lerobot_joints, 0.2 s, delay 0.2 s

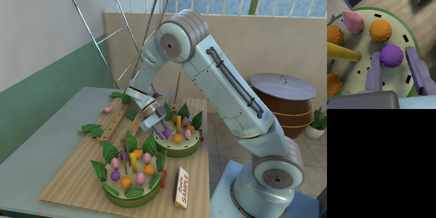R joints -12 40 -19 107 -24 103 137, 409 -7 79, -76 5 -64, 6 100 1, 32. Torso joints 440. Base. Camera 121 448 547, 47 -68 -56, -82 -57 1
{"j1.pos": -11.7, "j2.pos": 39.6, "j3.pos": -19.0, "j4.pos": 107.3, "j5.pos": -24.0, "j6.pos": 103.0, "j7.pos": 137.4, "grip.pos": 45, "t1.pos": 440.4, "forward.pos": 0.0, "left.pos": 0.0, "turn_left.pos": 0.0}

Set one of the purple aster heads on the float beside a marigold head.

{"j1.pos": -11.5, "j2.pos": 38.5, "j3.pos": -19.2, "j4.pos": 103.4, "j5.pos": -26.0, "j6.pos": 106.7, "j7.pos": 136.2, "grip.pos": 45, "t1.pos": 440.5, "forward.pos": 0.0, "left.pos": -0.1, "turn_left.pos": 0.0}
